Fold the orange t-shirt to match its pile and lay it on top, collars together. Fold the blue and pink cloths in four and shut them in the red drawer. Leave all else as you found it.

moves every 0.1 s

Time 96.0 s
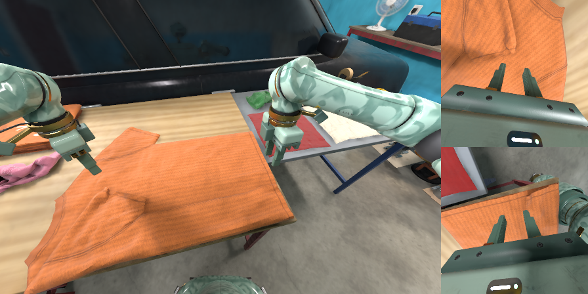C549 R537590316503599487521486403036e601547294 L411590309503599487426511566036e366546258 E500549

R493500492500499500500 L494499485500498499500 B510499492
R494499493500498500500 L495500487 B509499493
R496499494 L496500488500499500500 B507500494
R496499495 L496500490 B506500495
R497499495 L497499493 B505500496
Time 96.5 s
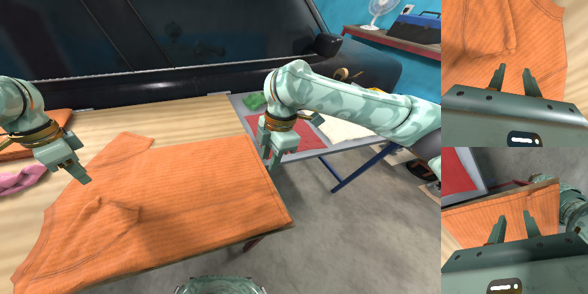C549 R534590313503599487523486404036e600546294 L408590302504599487424511564036e364544251 E500549

R498500497500499500500 L499499495500499500500 B503500497
R499500498
hold
hold
L500499499
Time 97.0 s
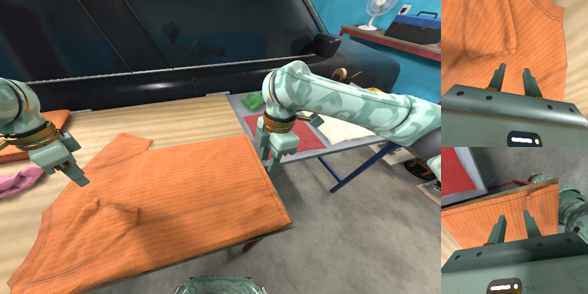C549 R534590312503599487524486404036e599546295 L408590301504599487424511564036e363543250 E500549

hold
hold
L500500500
L500500500
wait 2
R497501511501500500500 L498500514501504500500
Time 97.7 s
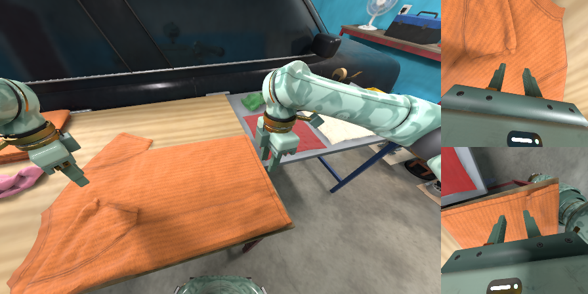C549 R533590313503599487524486404036e599546295 L408590301504599487424511564036e363543250 E500549

R494502524 L496502529502508500500
R493502530501500501500 L496503537502511500500
R493502530502500501503 L496502536502511500500
R493502529 L496501535503511500500
R493502529502500500500 L495501535503511500500
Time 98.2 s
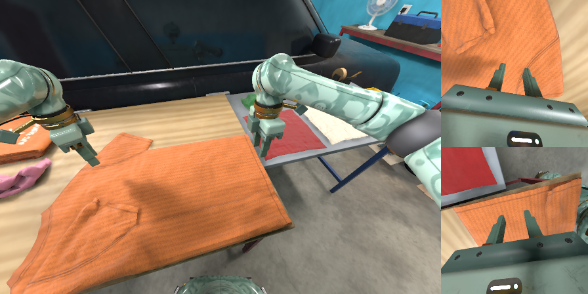C549 R530591328503599489524488404039e592548298 L406591320502599490438509578036e368548262 E500549

R493503529503500500500 L495502536503511500500
R493503529503500501500e482509506 L496502536503510500503
R493502529e480509506 L496502536503510500500
R493502529502500501500 L495502536503511500500
R493502529503500500500 L495502536503511500500
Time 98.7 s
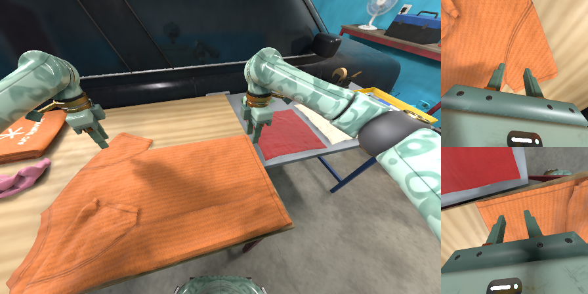C549 R527592343502600492524491403039e582551302 L404593338501600493454507588039e376551274 E500549

R492502529503500500500 L495502536503510500500
R492504529503500501500 L496503536503510500500
R493507528 L496506536503510500500
R495511526 L496511535503509500500
R495515523 L496516534502507500500
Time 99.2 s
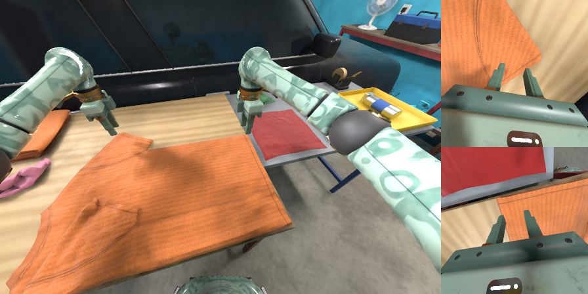C549 R523596358501600494524494403039e568552304 L402597357502600496469504595039e389555287 E500549

R495520521 L497520534501506500500
R496521520 L498521532501506501500
R498514513 L499514519501504501500
hold
R499499500502500500500
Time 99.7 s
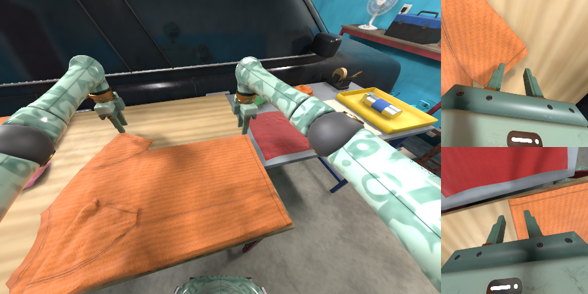C549 R522603364501600494524494403039e557553304 L401603367502600496476504597039e404554297 E500549

L500499500
hold
hold
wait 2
R500499499
hold
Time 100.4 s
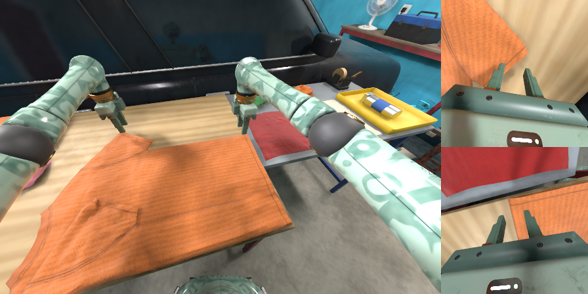C549 R522603364501600495524495403039e558553304 L401604367501600496476504597039e404554297 E500549

hold
R501508498 L500508497
R501517497 L501517495
R501520497 L501520496
R500515499 L500515498
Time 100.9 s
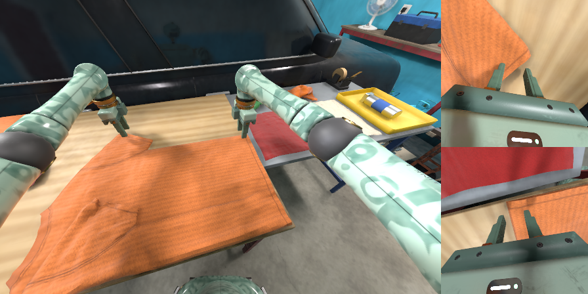C549 R522609364501600495524495403039e559557304 L401609366501600496476504597039e403557296 E500549

R500511499 L500511499
R500508499 L500508500
R500505499 L500505500
R500503500 L500503499
R500502500 L500502499
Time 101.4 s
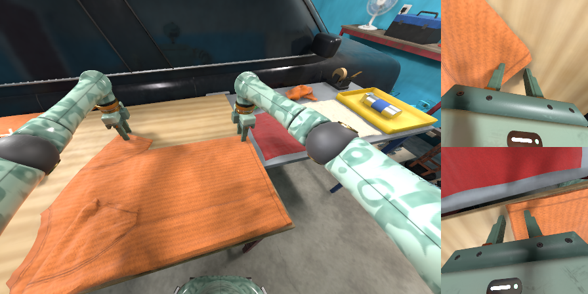C549 R522613364501600495524495403039e558559303 L401613366501600496476504597039e403559296 E500549

hold
hold
R500501498500500500496 L500501499500500500496
R501501497500500500491 L501501498500500500491
R501501497 L501501497
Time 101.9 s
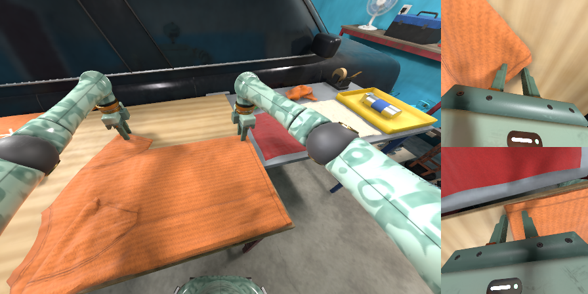C549 R522613363501600495524495403030e559559303 L401614366501600496476504597030e403559296 E500549

R501501497500500500495 L501501497500500500494
R501501496 L500501496
R501501497500500500495 L500501497500500500495
R501501497 L501501497
R501501497499500500495 L501502497500500500495
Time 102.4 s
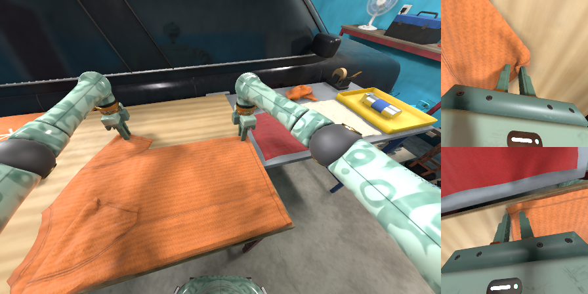C549 R522613362501600496524495403019e561560303 L402613365501600496476504597019e401560294 E500549

R501501496 L501501496
R501501497500500500493 L500501496500500500493
R501501496500500500493 L501502495500500500493
R502502495500500500495 L501502495500500500495
hold
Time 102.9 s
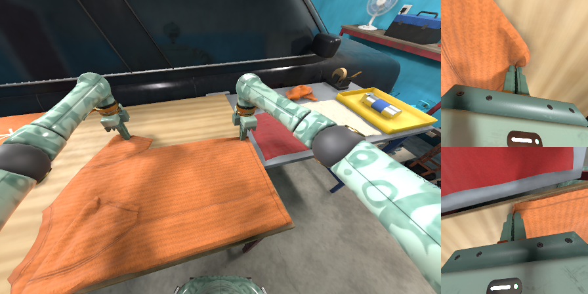C549 R523613360501600495524495403002e563561303 L402613363501600497476503597002e399562292 E500549

hold
hold
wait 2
R501497498 L501492496
R501493497 L502481493
R501490496 L502475492
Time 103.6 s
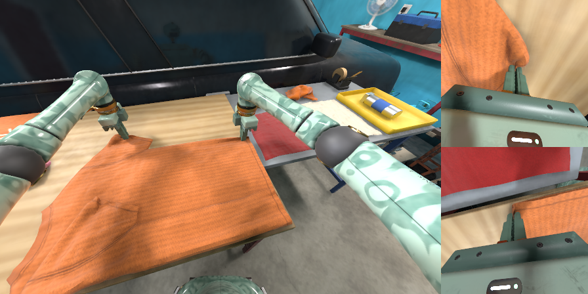C549 R523612359501600495524495403002e564561302 L403610361501600497476504597002e396561291 E500549

R501489496 L502474491
R501490496501500500500 L503475489501500500500
R501491495502500500500 L503476488
R502492494502500500500 L504478486501500500500
R502492494502500501500 L504478485501500500500
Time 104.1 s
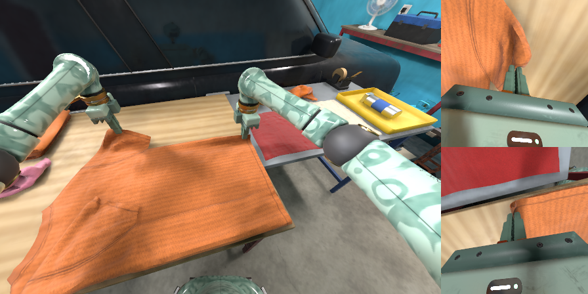C549 R524607357501600497524497403002e569560302 L404598356501600498476502597002e389557287 E500549

R501493494502500501500 L504478485501500500500
R501493494502500501500 L504479485501500500500
R502494493 L504481484501500500500
R502494494501500500500 L504483483501500500500
R502495494501500500500 L505484482501500500500
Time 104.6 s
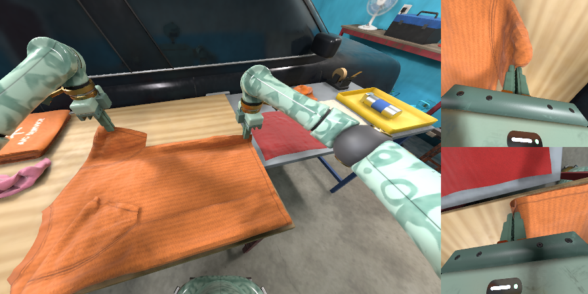C549 R524604354500600501525501403002e574559302 L406587348500600501476499597002e382552281 E500549

R502495494501500500500 L505484482
R502496493501500500500 L505484482501500500500
R501495493501500501500 L505485482
R501496494501500501500 L505486482501500500500
R502496494501500500500 L505487482
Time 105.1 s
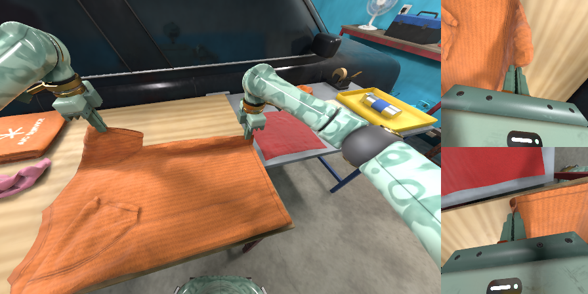C549 R525601351499600503524503403002e578559301 L408580338500600503476497597002e376547275 E500549

R502497493502500500500 L505489481501500501500
R502497493 L505491479501500501500
R502498493501500501500 L506493478502500500500
R501498493502500501500 L505494478502500500500
R502498493 L505495478
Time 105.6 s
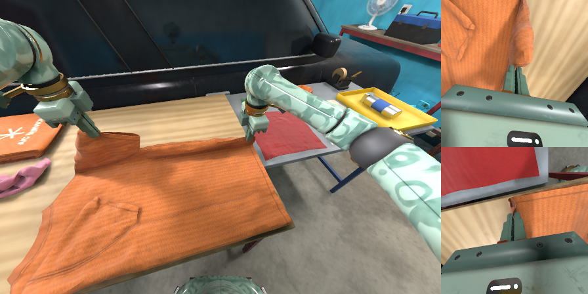C549 R526600348498600506524506403002e582559300 L411575328499600506476494597002e371544268 E500549

R502498493502500500500 L506494478501500500500
R502498493 L506494478502500500500
R502499493502500500500 L505495480
R501499495 L503497487
L502499495
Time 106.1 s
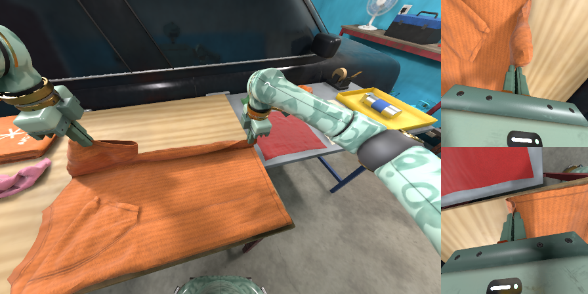C549 R527600345498600509524509403002e586560299 L413573318499600508476491597002e368542262 E500549

L500499499500500501500
L500499500
hold
hold
R501499501 L501500501 B499500501
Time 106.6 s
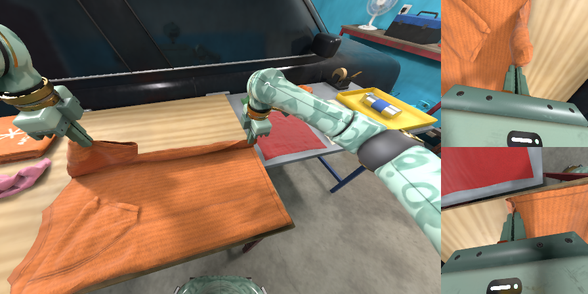C549 R527600345498600509524509403002e586560298 L413573318498600508476491597002e368542262 E500549

R503499502500501501500 L502500504 B498499503
R505499502 L504499508501501500500 B496499506
R508500503500502500500 L506499511501502500500 B494498509
R510499505500503499500 L507499514501503500500 B492497512
R511499506501503500500 L509499517500503500500 B490497515
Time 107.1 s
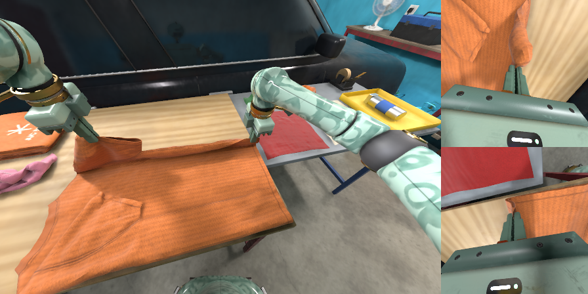C549 R530600347498600508522508403002e587559298 L416573323498600509479491597002e371542267 E500549

R513499507501503500500 L511499520500503500500 B489497517
R515499508500504500500 L512499523501504500500 B487496518
R517499509500504500500 L513499525501504500500e517507523 B486495520
R518499508501504500500 L515499525501504500500 B485495522
R519499508501504500500 L516499526501504500500 B485495523
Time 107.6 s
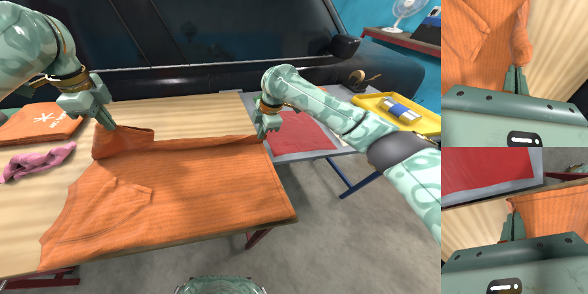C549 R538600351498600509515509402002e590559297 L422573335499600508485492599002e379545279 E500549

R519500509500505500500 L516499527501505500500 B485495523
R519500509500505500500 L517499527501505500500 B485495523
R519499508500505500500 L518499526501504500500 B484495523
R519499507501504500500 L518499525501504500500 B484495523
R518499506501504500500 L517499523501504500500 B485495522
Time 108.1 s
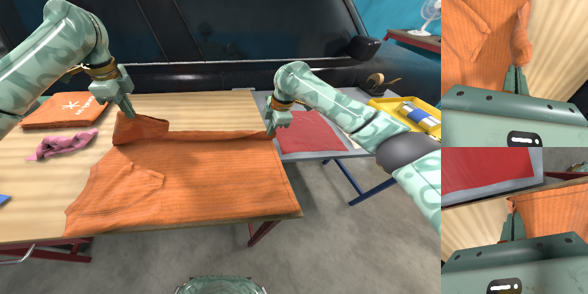C549 R548600356499600509507509401002e594558295 L432573349500600508493492599002e391545290 E500549

R517500506500504500500 L516499522501504500500 B487496520
R515500506500504500500 L515499520501503500500 B488496518
R513499505500503499500 L513499517501503500500 B489496516
R512499503500502499500 L511499514501503500500 B491497514
R510499502500502500500 L510499512 B493498511
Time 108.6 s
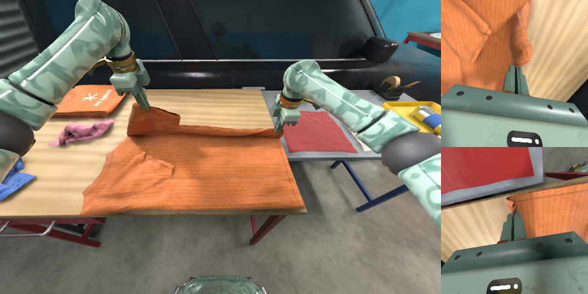C549 R555600359500600509501509400002e595558295 L439573359500600509500491600002e402545298 E500549

R507500502 L507500509500501500500 B494498508
R505500501501501500500 L504500505500501500500 B496499506
L503499502e505504502
R500499500
hold
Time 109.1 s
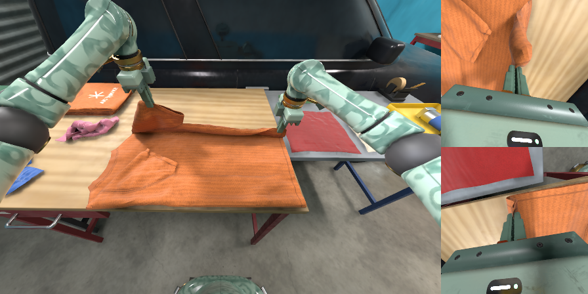C549 R558600359500600509499509400002e597558294 L441573362501600508501492600002e406546300 E500549

hold
R500498499500500500500
R500499499
hold
hold
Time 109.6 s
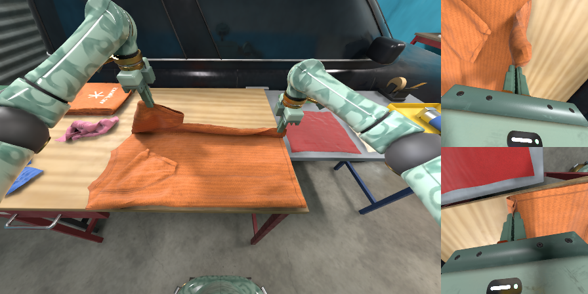C549 R558600359500600509499509400002e596558294 L441573362500600508501492600002e406546299 E500549

hold
R501500497501500500500 L500501490502500500500
R501500494503500500500 L501503482503500500500
R501499492503500500500 L501504477503500500500
R501500492503500500500 L502504476502501500500
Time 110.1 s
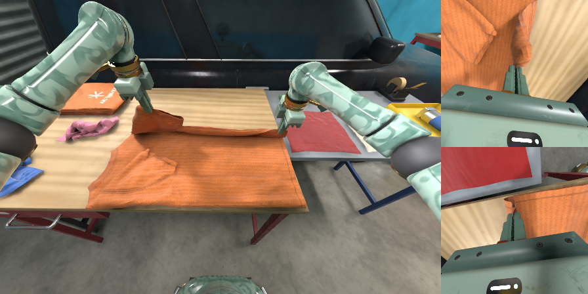C549 R558600357500599512499512401002e599559292 L442574355500599513501487599002e400548296 E500549

R502501492503500500500 L501505477502501500500
R502500492503501500500 L501505477503500500500
R501500493503501500500 L501505477503500500500
R501501493503500500500 L501506478503500500500
R501501493503500500500 L501509479503500500500
